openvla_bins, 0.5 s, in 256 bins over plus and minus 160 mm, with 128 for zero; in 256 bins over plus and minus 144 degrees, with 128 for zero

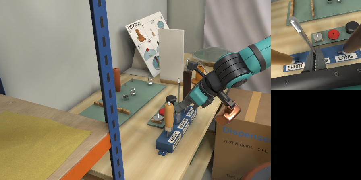R 149 60 889, -57 52 63, 48 -41 77, 4. Camera 545, -6 -90 -44

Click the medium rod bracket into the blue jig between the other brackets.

129 145 137 128 128 128 0
